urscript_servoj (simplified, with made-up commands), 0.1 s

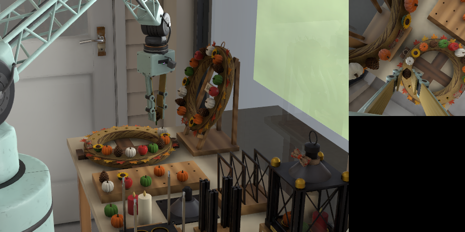R joints 37 69 57 0 54 -63, 846 -621 115, -1 0 -100, -44 90 0, 29. Torso joints 283. Base. Camera -1123 -54 858, 89 -29 -35, -31 -95 1
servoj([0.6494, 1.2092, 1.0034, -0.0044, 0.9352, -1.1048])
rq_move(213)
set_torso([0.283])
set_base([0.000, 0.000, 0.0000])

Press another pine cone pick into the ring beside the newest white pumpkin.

servoj([0.6503, 1.2084, 1.0057, -0.0024, 0.9335, -1.1066])
rq_move(254)
set_base([0.000, 0.000, 0.0001])
